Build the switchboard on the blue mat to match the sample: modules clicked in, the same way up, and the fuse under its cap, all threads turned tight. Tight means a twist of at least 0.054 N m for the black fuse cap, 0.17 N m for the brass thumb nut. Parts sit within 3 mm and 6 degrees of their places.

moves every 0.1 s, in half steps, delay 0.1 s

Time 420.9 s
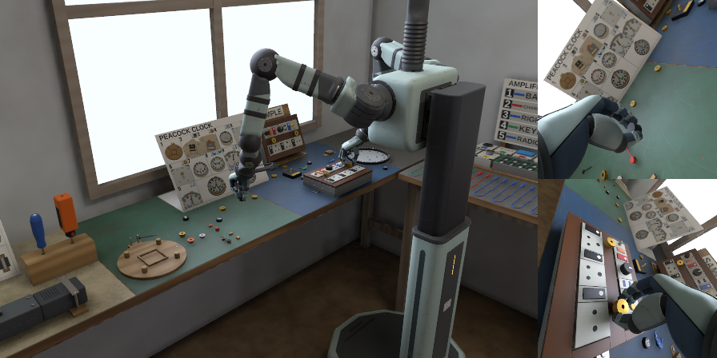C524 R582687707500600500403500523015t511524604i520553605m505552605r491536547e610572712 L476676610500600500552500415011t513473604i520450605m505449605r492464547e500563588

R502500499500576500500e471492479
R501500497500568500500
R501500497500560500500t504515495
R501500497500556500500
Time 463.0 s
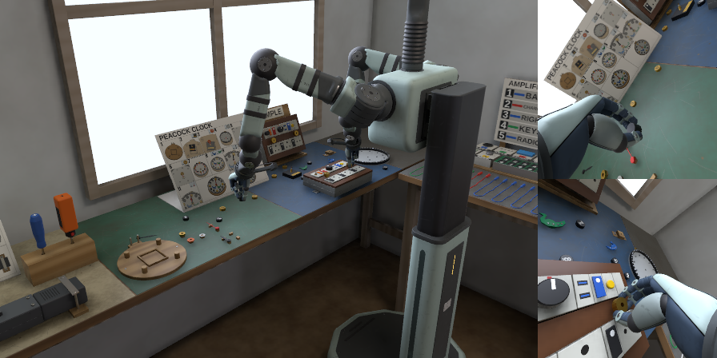C524 R583688706500600500535500594011t512528603i522555605m503549603r492534551e585579691 L476676610500600500552500415011t513473604i519450605m505449605r492464547e500563588

R498498504500574500500t505530485i496482493m501489495r500500498
R499498506498584501500
R499498506498588501500t509529485r500501498
R499498503500588500500
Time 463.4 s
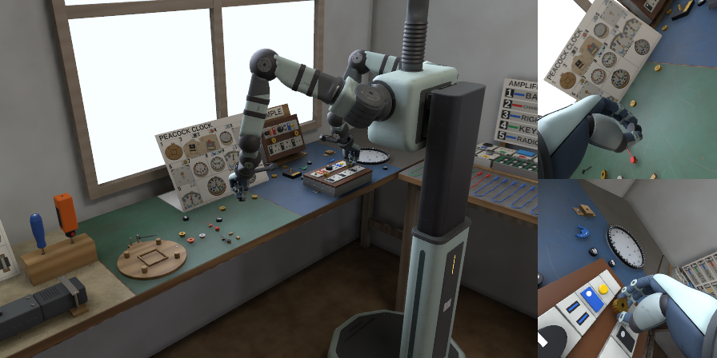C524 R582688707500600500580500560009t504530602i523552604m505551604r492534549e587582694 L476676610500600500552500415011t513473604i519450605m505449605r492464547e500563588

R501498502500580500500t515528486i495486495m499486493r500501498
R501498502500558500500t517527487
R500496500501536502500t513525489i496487496m500487494r500501499
R499496506501518502500i497485495m501489496r500501499
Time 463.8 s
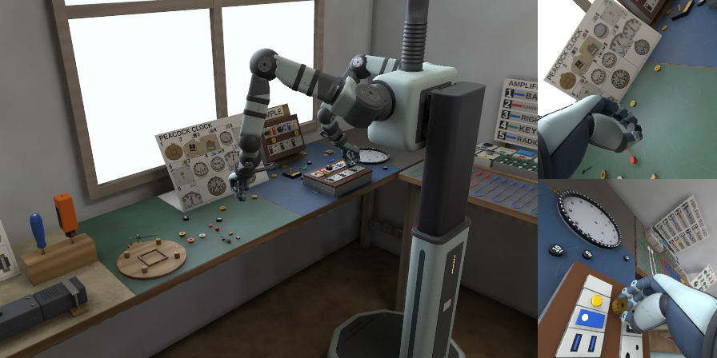C524 R582688706500600500598500521004t504534601i521553605m504547603r492535547e589587697 L476676610500600500552500415011t513473604i519450605m505449605r492464547e500563588

R500496507t511521491m501491496
Rt511517494i496486496m500492497
Rt511513496i496488497m500494498
Rt511511497i496489497m500495498
Rt510503500i497495498m500501500r500499503
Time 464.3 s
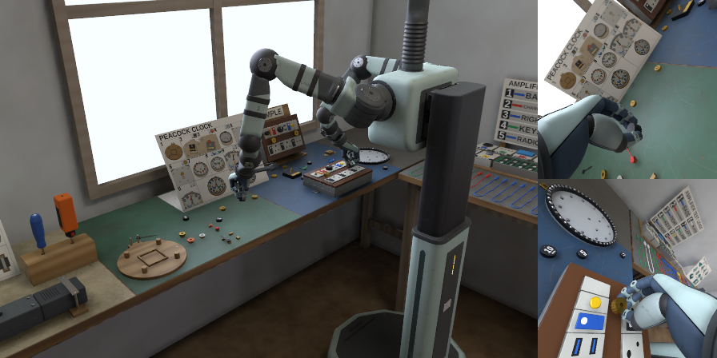C524 R583688706501600500598500518002t503535601i522553606m505547604r492536547e589587697 L476676610500600500552500415011t513473604i519450605m505449605r492464547e500563588

Rt507490502i499503499m500510501r500498506
Rt508483502i499508499m500514501r500499506
Rt507483502i499508499m500514501r500499505
Rt509486502i499506500m500510501r500500504
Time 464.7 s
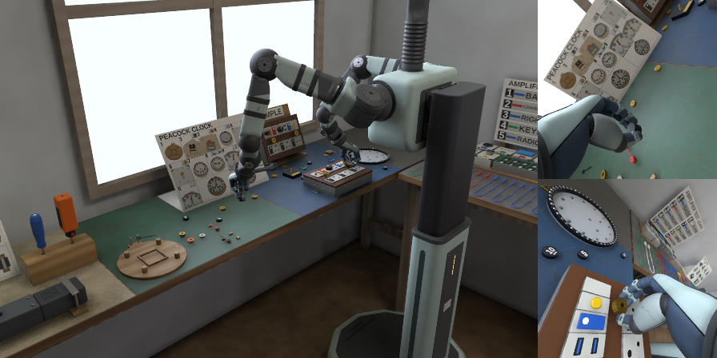C524 R582688707500600500598500518026t510521604i520560605m505559605r492534553e589587697 L476676610500600500552500415011t513473604i519450605m505449605r492464547e500563588

Rt504495501i499502501m500507501
Rt502500501m501505501r500500501
R504496499t500502500i500499500
R503488501
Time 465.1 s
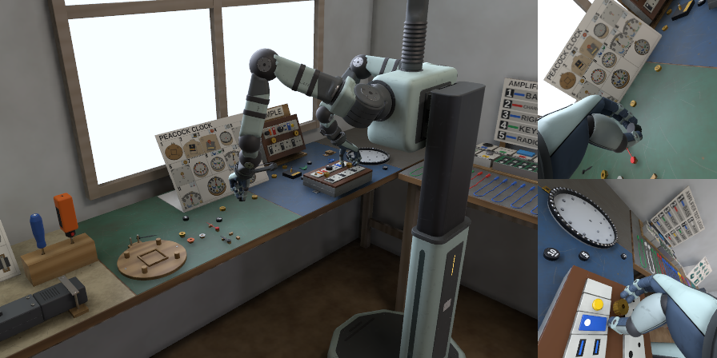C524 R582688707500600500598500518035t513516605i520562606m506565605r492534555e589586698 L476676610500600500552500415011t513473604i519450605m505449605r492464547e500563588

R503474501m500499500e498476494
R503458498m500497500e498460489
R503448498m500496500
R504454499
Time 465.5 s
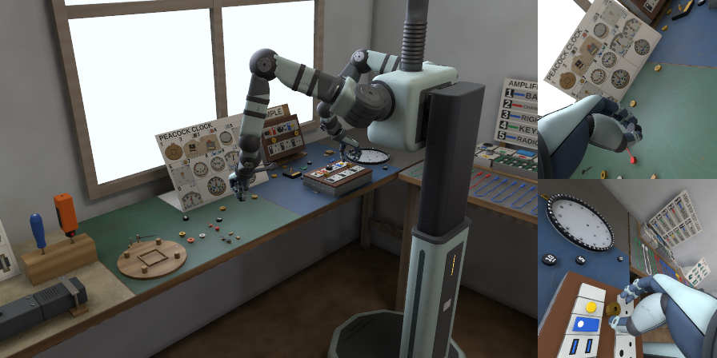C524 R582680707500600500598500518033t513517605i520562605m506563606r492534555e590578697 L476676610500600500552500415011t513473604i519450605m505449605r492464547e500563588

R504468499
R503484501
hold
hold
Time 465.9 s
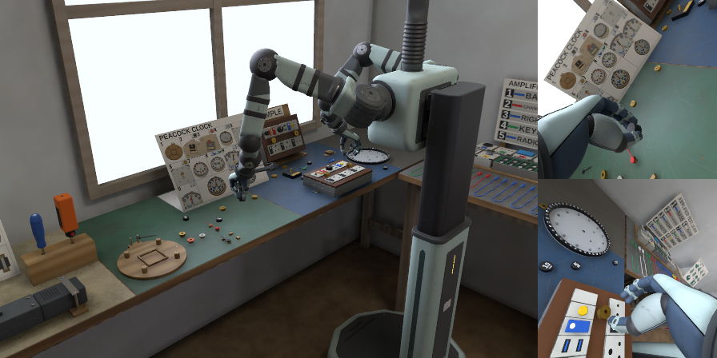C524 R582676707500600500598500518032t513517605i520562605m506561605r492534555e591575697 L476676610500600500552500415011t513473604i519450605m505449605r492464547e500563588

hold
B500500498
B500500489
B500500474
B500499457
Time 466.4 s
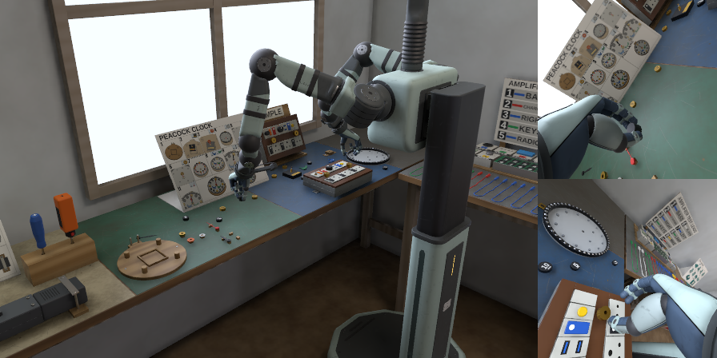C524 R584676707500600500599500516032t513517605i520562605m506561605r492534555e594575698 L476676613500600500550500414011t513473604i519450605m505449605r492464547e499563592

B500499444
B500499435
B501499430
B501498430
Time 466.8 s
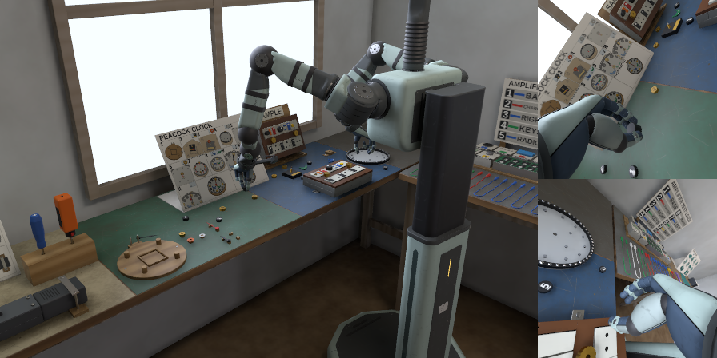C524 R603676712500600500600500498032t513517605i520562605m506561605r492534555e613575701 L480676637500600500535500406011t513473604i519450605m505449605r492464547e500563614

B500499435
B500499443
B500499455
B500499471
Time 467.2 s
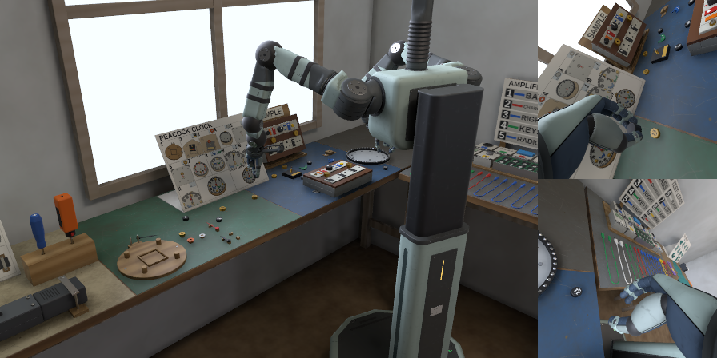C524 R624676714500600500598500480032t513517605i520562605m506561605r492534555e630575701 L490676663500600500517500401011t513473604i519450605m505449605r492464547e504563635

hold
hold
hold
L508488502500486500500 B500500499
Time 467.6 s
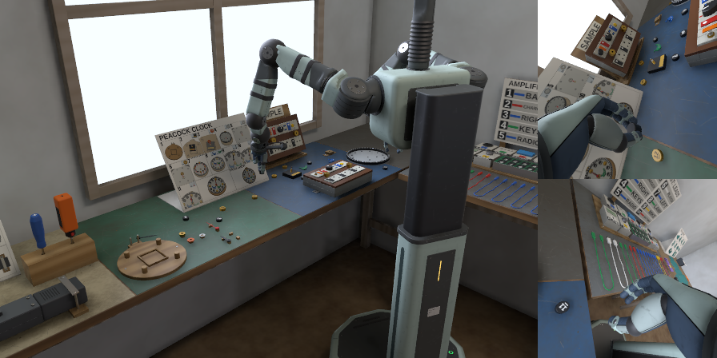C524 R628676713500600500597500477032t513517605i520562605m506561605r492534555e632575701 L492676667500600500514500401011t513473604i519450605m505449605r492464547e505563637

L521476505500468500500
L534462511500446500500
L542454512498430501500e566438529
L542452512498426501500t501485495i499507498e570436524
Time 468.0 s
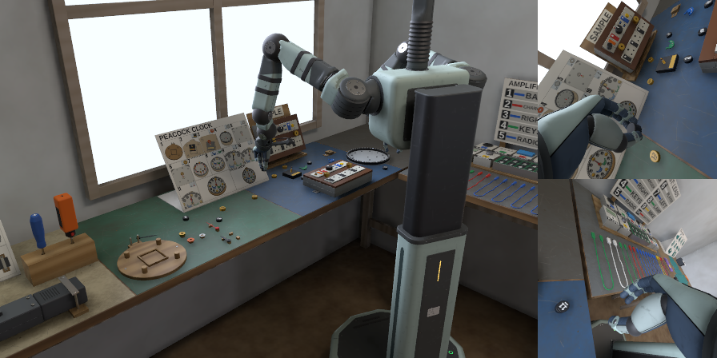C524 R629676714500600500597500477032t513517605i520562605m506561605r492534555e633575701 L498670669501600500548499412011t513473604i519450605m505449605r492464547e514553641

L537456511498430501500t501483494i499508497m500508497e568450524
L534458511500434500500t502481493m500509496e568464528
L534464511498432501500i499509497e567480537
L537472511499428503500i499508497m499509496e565496545
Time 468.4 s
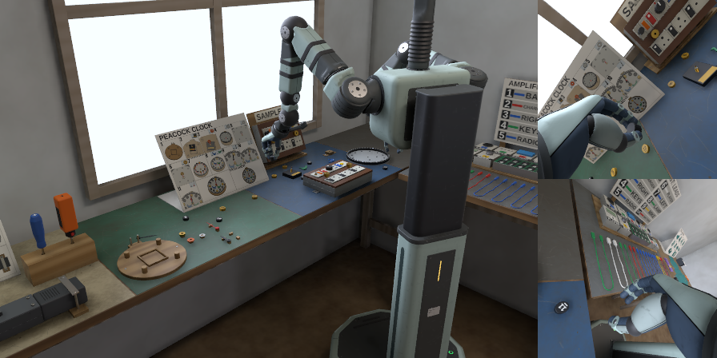C524 R628676713500600500597500477032t513517605i520562605m506561605r492534555e632575701 L504662671501600500580499440010t513473604i520451605m506449605r492464547e528545646

L539478514499424503500e572504552
L545486515498414501500
L550494516498404501500
L556498517499398503500
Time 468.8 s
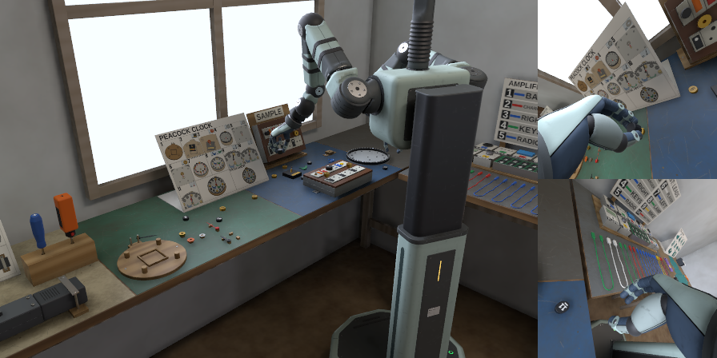C524 R629676713500600500597500477032t513517605i520562605m506561605r492534555e632575701 L512658675500600500600500495010t513472604i520451605m505449605r492464547e543547656

L556500517501396502500
L555500516500396500500
L552502515499396498500
L552510515500398500500
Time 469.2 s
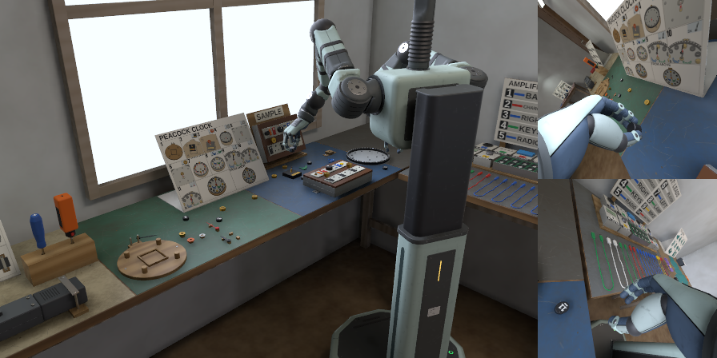C524 R629676714500600500597500477032t513517605i520562605m506561605r492534555e632575701 L524658679499600500576500565010t513472604i520451605m505449605r492464547e547554663

L555524516500398500500
L555544516500398500500
L552564515499398498500
L551574514499402498500
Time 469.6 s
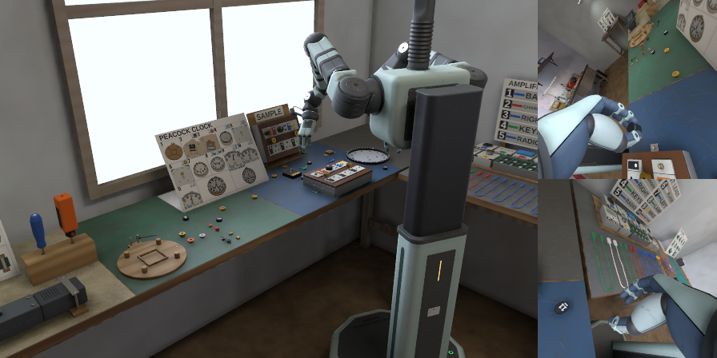C524 R629676714500600500597500477032t513517605i520562605m506561605r492534555e633575701 L535665683499600500510500599010t513472604i520451605m505449605r492464547e538569667

L547574511500406500500
L537558508501426502500
L525540505501450502500
L516520501502474499500t501483494
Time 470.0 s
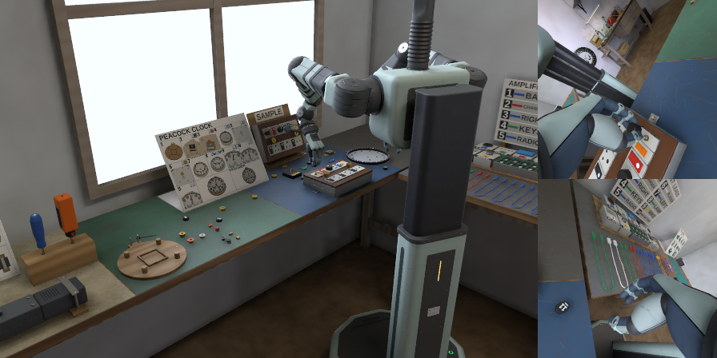C524 R628676714500600500597500477032t513517605i520562605m506561605r492534555e633575701 L544679686500600499451500587010t513472604i520451605m505449605r492464547e526585665

L507506500t501487496i499506498m500507497
hold
hold
L502504499
